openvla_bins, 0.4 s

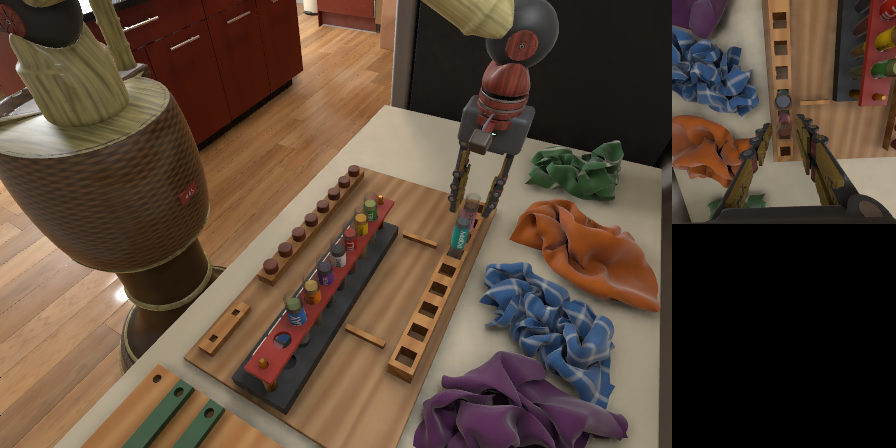R 239 -40 686, 3 71 70, -87 -33 37, 39. Camera 595, -4 -71 -70

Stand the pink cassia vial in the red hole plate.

128 132 132 127 128 128 29
